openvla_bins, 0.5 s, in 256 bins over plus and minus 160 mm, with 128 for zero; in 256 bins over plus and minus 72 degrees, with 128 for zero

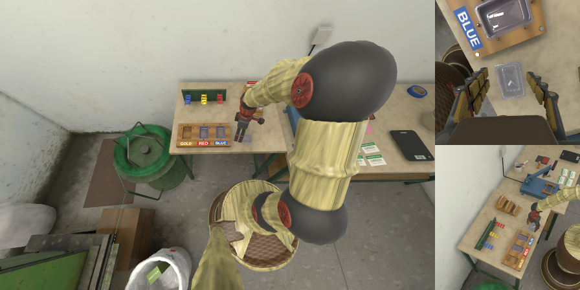R 133 -69 855, -2 43 90, 30 -86 41, 78. Base. Camera 1608, 0 -44 -90

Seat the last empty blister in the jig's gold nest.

144 137 142 128 124 118 150 128 128 128
